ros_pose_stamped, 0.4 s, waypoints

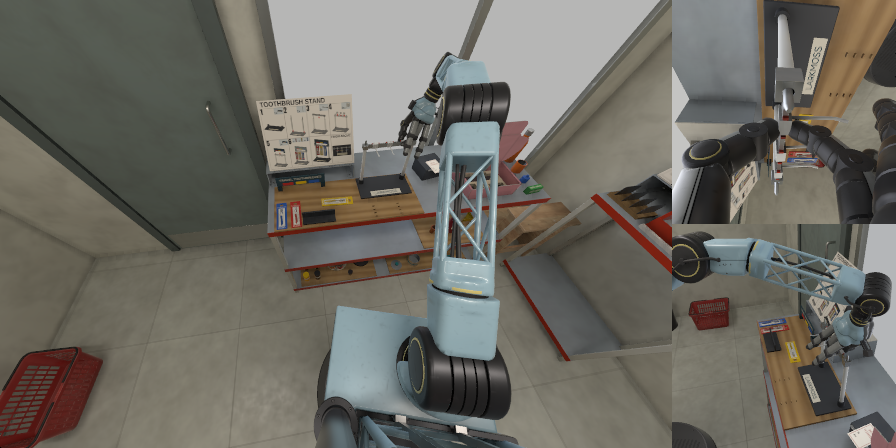R 903 41 254, -16 35 -92, -95 -32 5, 6, tips 0 -16 175, 30 98 175, 0 14 178, -30 102 174. Base. Camera 12 213 843, 57 8 -82, 14 -99 0
pose: {position: {x: 0.9032, y: 0.0413, z: 0.2545}, orientation: {x: -0.793, y: 0.577, z: 0.171, w: 0.095}}
gripper: {position: 0.0064}
thumb: {thumb_x: 0.0000, thumb_y: -0.0159, thumb_z: 0.1754}
index: {index_x: 0.0303, index_y: 0.0983, index_z: 0.1754}
middle: {middle_x: 0.0000, middle_y: 0.0138, middle_z: 0.1778}
ring: {ring_x: -0.0303, ring_y: 0.1016, ring_z: 0.1742}
base: {forward: 0.0000, left: 0.0000, turn_left: 0.000}

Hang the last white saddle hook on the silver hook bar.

pose: {position: {x: 0.9022, y: 0.0411, z: 0.2536}, orientation: {x: -0.793, y: 0.577, z: 0.172, w: 0.095}}
gripper: {position: 0.0085}
thumb: {thumb_x: 0.0000, thumb_y: -0.0170, thumb_z: 0.1755}
index: {index_x: 0.0303, index_y: 0.0983, index_z: 0.1755}
middle: {middle_x: 0.0000, middle_y: 0.0148, middle_z: 0.1778}
ring: {ring_x: -0.0303, ring_y: 0.1000, ring_z: 0.1751}
base: {forward: -0.0002, left: 0.0000, turn_left: 0.000}
